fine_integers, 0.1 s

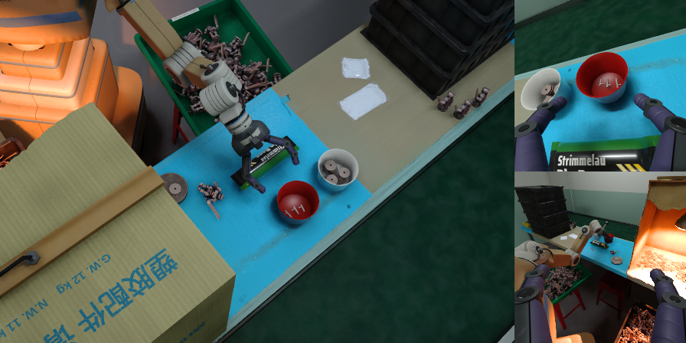R 274 17 1148, 17 94 -29, 98 -19 -5, 126, tips 0 -74 146, 0 74 147. L 446 740 843, 43 65 -62, 67 -70 -27, 87, tips 0 52 146, 0 -52 147. Camera 1019 641 2043, -43 4 -90, -8 99 8
27367,1660,114791,-15971,-12685,-11288,12610,0,-7437,14613,0,7361,14675,44576,73970,84298,-23068,-7612,-9201,8705,0,5167,14613,0,-5197,14688

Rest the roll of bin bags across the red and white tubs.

27356,1660,114800,-15961,-12681,-11308,12610,0,-7436,14613,0,7360,14675,43471,73010,85176,-23519,-5749,-7873,7405,0,4780,14614,0,-4145,14689
